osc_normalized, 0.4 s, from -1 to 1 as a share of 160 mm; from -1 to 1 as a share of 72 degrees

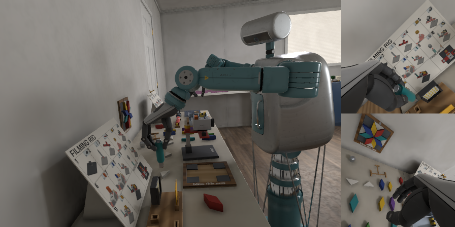R 408 -278 286, 0 0 -100, 82 -57 0, 31, tips 15 24 124, 24 69 126, 7 70 125. L 564 474 228, 0 0 -100, -100 -5 0, 15, tips 15 -30 124, 24 -61 125, 6 -59 125. Base. Camera 454 1119 454, 10 -98 -19, -99 -8 -8

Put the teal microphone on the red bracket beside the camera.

[0.000, 0.000, 0.000, 0.000, 0.000, 0.000, 0.35, 0.000, 0.000, 0.000, 0.000, 0.000, 0.000, 0.000, 0.000, 0.000, -0.210, -0.540, 0.135, -0.002, -0.008, 0.001, 1.00, 0.000, 0.000, 0.000, 0.000, 0.000, 0.000, 0.000, 0.000, 0.000, 0.000, 0.000, 0.000]
